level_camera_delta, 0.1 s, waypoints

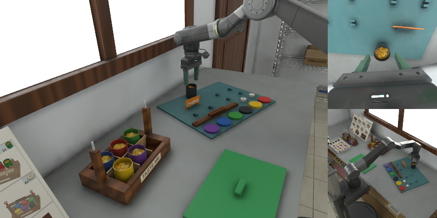R 117 423 1065, 0 100 0, -68 0 -74, 72. Base. Camera 526, -3 48 88, 100 5 0

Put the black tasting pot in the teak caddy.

R500503504500499500500 B500501500
